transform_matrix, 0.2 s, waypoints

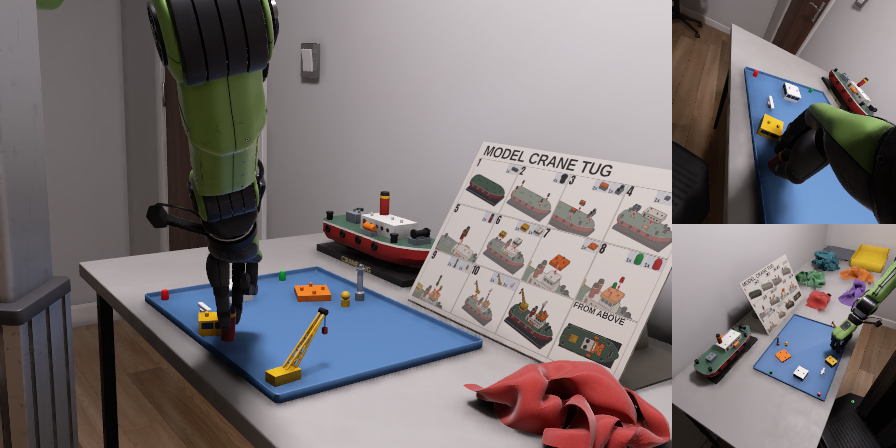R 148 -253 51, 0 1 -100, 100 6 0, 11, tips 16 32 124, 23 57 125, 6 59 126, -10 40 61. Base. Camera -796 -476 397, 97 8 -22, 9 -100 2
matrix: -0.055 0.998 -0.002 0.148 0.998 0.055 0.006 -0.253 0.006 -0.002 -1.000 0.051; gripper: 0.011; thumb: 0.016 0.032 0.124; index: 0.023 0.057 0.125; middle: 0.006 0.059 0.126; ring: -0.010 0.040 0.061
base: 0.000 0.000 0.000

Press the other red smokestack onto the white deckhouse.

matrix: -0.160 0.986 0.043 0.162 0.987 0.159 0.033 -0.262 0.026 0.048 -0.999 0.083; gripper: 0.000; thumb: 0.016 0.042 0.121; index: 0.023 0.053 0.124; middle: 0.006 0.053 0.123; ring: -0.010 0.041 0.058
